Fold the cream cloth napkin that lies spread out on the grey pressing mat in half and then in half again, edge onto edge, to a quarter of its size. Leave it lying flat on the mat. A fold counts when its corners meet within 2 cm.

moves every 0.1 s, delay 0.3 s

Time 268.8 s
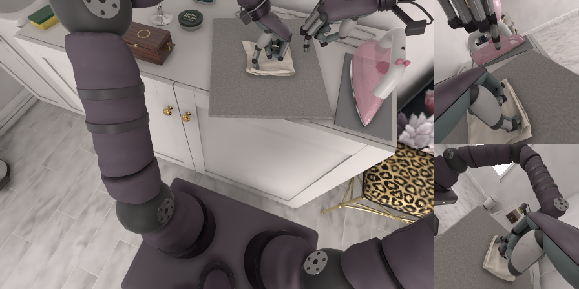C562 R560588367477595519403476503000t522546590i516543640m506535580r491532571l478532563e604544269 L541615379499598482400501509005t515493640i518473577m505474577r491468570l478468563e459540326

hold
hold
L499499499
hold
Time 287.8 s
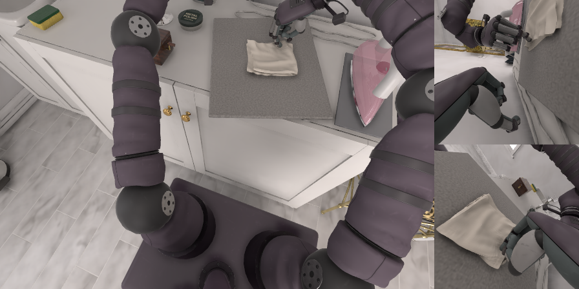C562 R554615404500598518400499503000t522546590i516543640m506535580r491532571l478532563e589564305 L540602448558565549422527556005t515493640i518473577m505474577r491468570l478468563e459572353

R506500498
R506500498
hold
Ri500499500
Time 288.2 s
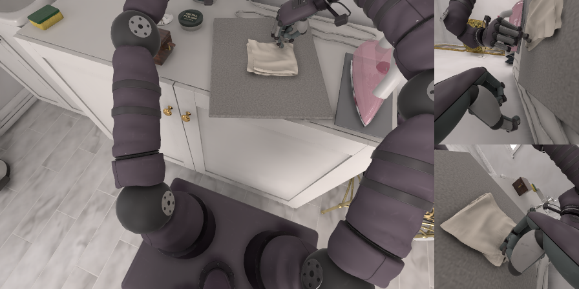C562 R556615404500598518400499503000t522546590i516543641m506535580r491532571l478532563e590564305 L540602449558565549422527556005t515493640i518473577m505474577r491468570l478468563e459572353

hold
hold
R500499498
R499497497
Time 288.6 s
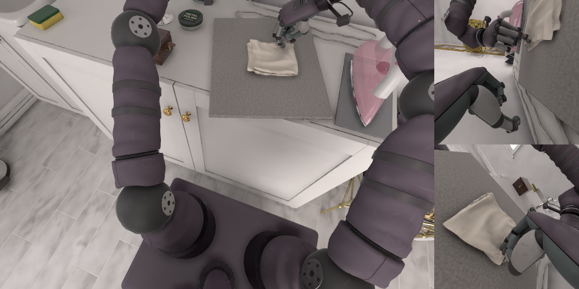C562 R557615404500598518400499503000t522546590i516543641m506535580r491532571l478532563e590565305 L540602449558565549422527556005t515493640i518473577m505474577r491468570l478468563e459572353

R498495497
R498491498
R499486499
R500480499
R502473497
R504467496
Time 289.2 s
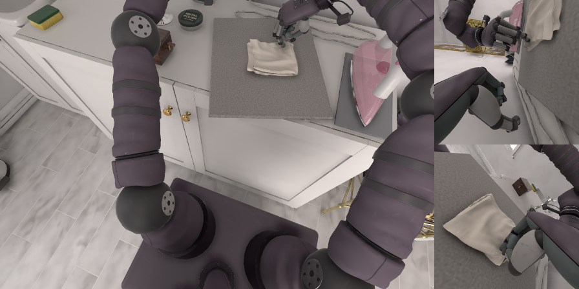C562 R556612403500598518400499503000t522546590i516542641m506535580r491532571l478532563e589564305 L540602448558565549422527556005t515493640i518473577m505474577r491468570l478468563e459572353

R509465493
R511467491
R509477492
hold
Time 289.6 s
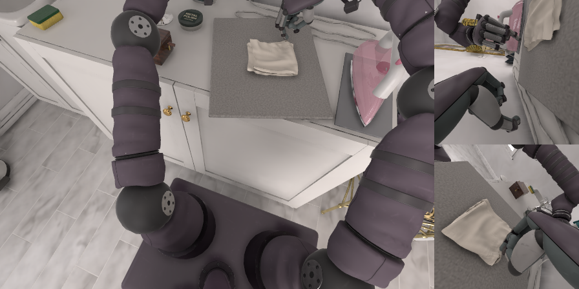C562 R557603403500598518400499503000t522546590i516542641m506535580r491532571l478532563e587562305 L540602448558565549422527556006t515494640i518473577m505474577r491468570l478468563e459572353

R501497498
hold
hold
R502497492 L497496489497499502500
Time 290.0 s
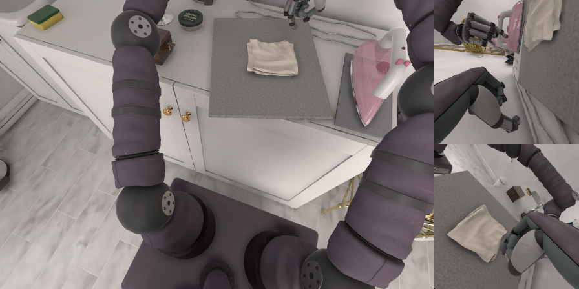C562 R560596401500598518400499503000t522546590i516542641m506535580r491532571l478532563e586560304 L540602449558565549422527556005t515493640i518473577m505474577r491468570l478468563e459572353

R505493484 L493493479494497504500
R509489475 L488488466489496507500
R510487469 L485486458486495509500
R511487466 L484485454484494511500
